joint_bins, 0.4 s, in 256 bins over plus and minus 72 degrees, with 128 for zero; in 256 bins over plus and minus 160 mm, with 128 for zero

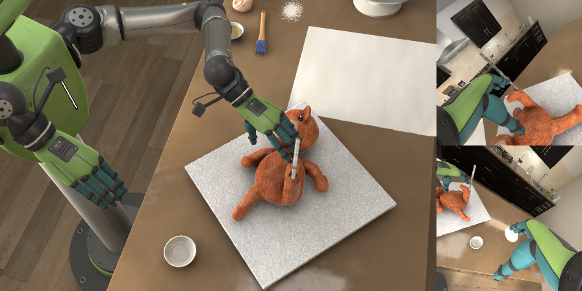R joints 137 43 -93 111 100 -89 64, 443 -127 422, 0 0 -100, 100 8 0, 96, tips 15 -12 123, 21 106 124, 4 106 125, -13 107 122, -28 104 102. L joints 74 50 -59 107 46 -68 45, 643 201 236, 34 -5 -94, -93 15 -34, 96, tips 15 12 123, 21 -106 124, 4 -106 125, -13 -107 122, -28 -104 102. Camera 916 -314 1183, -35 41 -84, 83 55 -8

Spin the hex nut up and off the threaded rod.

128 128 128 128 128 128 128 255 128 128 128 128 128 128 128 128 128 128 128 128 128 128 128 131 118 124 129 122 121 137 255 128 128 128 128 128 128 128 128 128 128 128 128 128 128 128
